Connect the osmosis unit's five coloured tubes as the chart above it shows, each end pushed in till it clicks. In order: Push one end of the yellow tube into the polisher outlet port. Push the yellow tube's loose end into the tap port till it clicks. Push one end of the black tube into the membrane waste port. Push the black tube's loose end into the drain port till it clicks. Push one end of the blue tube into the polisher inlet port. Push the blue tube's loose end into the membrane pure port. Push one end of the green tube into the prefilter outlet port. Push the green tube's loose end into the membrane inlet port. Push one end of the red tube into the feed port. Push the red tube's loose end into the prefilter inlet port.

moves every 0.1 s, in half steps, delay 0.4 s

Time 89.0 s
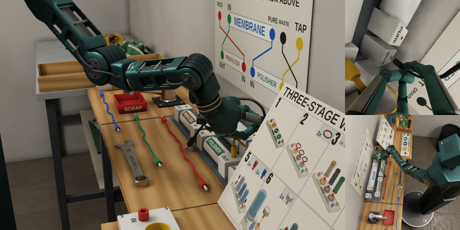C519 R548597510585543531541410513010t500519626i509505650m491505651e453560532

R495554504t500498502
hold
hold
R509508495501500502500
hold
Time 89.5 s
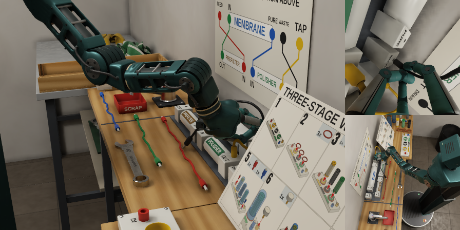C519 R548600510585542531540409514011t500519626i509505650m490506651e453560532

hold
Rt500500502
Rt500501499
R503510497
R504508499
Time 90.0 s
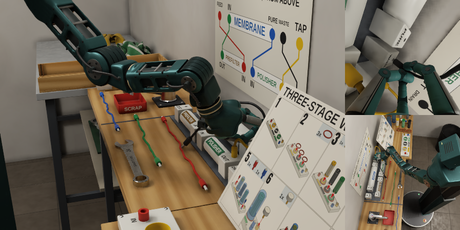C519 R549599510585543530541410514009t500517628i509505650m491505650e453561532

R502506499
hold
R501504498
hold
R499510498
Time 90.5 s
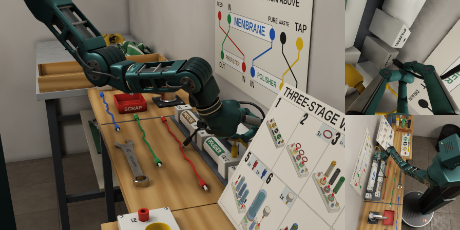C519 R549599511585543530541410513010t500518627i509505650m491505650e452561533

R498518499
R496524499
R496530499
R496536499
R496540501
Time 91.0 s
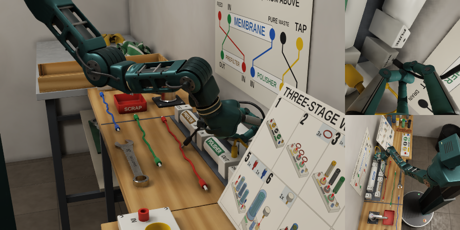C519 R549599511585542530540409514010t500519626i509505650m491505650e452561533

R496540501
Rt500499500
hold
hold
R497544503
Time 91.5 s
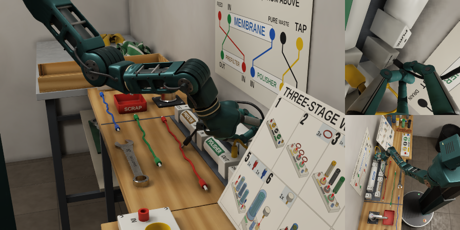C519 R548600511586542530539409515011t500519626i509505650m490506650e452562533

R497548503t500498502
hold
R497548503
hold
hold
R498530501
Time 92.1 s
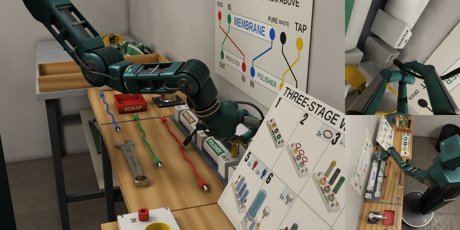C519 R548601511586542530539409515011t500520625i509505650m490506651e452562533

R500520500
R502508499
R501496498
R503494497t500498505
R501494498t500499504
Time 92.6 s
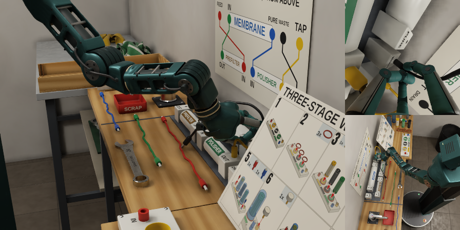C519 R548600511585543530540410514011t500519626i509505650m490506651e452562533

Rt500500499
hold
hold
hold
Ri501500497m499501498
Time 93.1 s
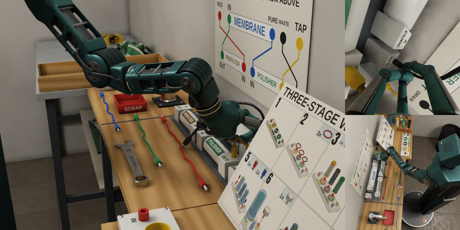C519 R548600511585543530541410513009t500517630i509505650m491505650e452562533

Rt500500501i511506499m489506499
Ri511506498
R501494496i509505500m491505500
Rt500500501i500500503m500500502
Rt500500502i496498504m504498503
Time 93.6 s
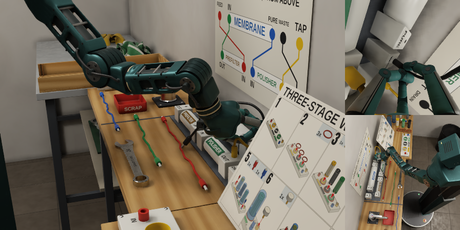C519 R548600511585543530541410513013t500518627i511506648m488507649e452562533

Rm505497502
Rt500499502i496498501m504498501
Rt500499502
hold
Rt500501498
